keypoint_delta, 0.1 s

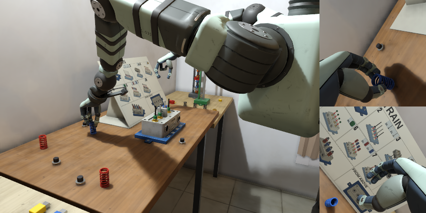R 22 159 1087, 0 100 0, -95 0 30, 34, tips 12 16 104, 20 63 105, 5 63 105, -8 34 55. L -240 298 798, 0 100 1, 80 1 -60, 18, tips 13 -24 104, 20 -55 105, 6 -55 105, -8 -34 52. Base. Camera 350, 1 27 96, 100 -3 0

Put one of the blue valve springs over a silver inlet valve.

R500500500496500501505500498t500500500i500500500m500500500r500500500 L528473509488500508512500490t500497499i500502500m500501499r500500500 B500500500
